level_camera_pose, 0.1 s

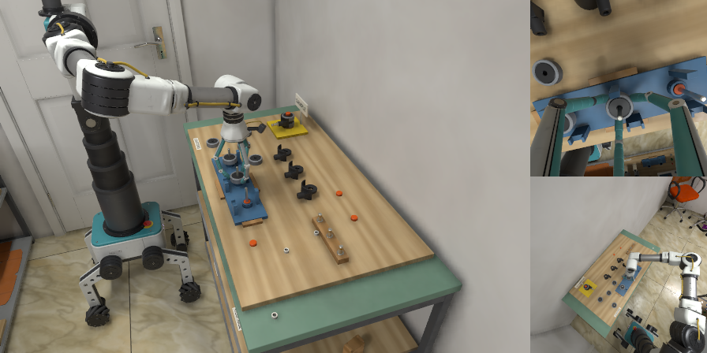R -107 721 1006, 0 100 0, -47 0 -88, 43, tips 0 -26 199, 24 15 199, -25 15 199. Base. Camera 782, -2 59 81, 100 3 0
R473680501500600500453500412043t500500500i500500500m500500500 B500500500

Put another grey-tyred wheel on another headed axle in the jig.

R473680501500600500453500412044t500499500i501500500m499501500
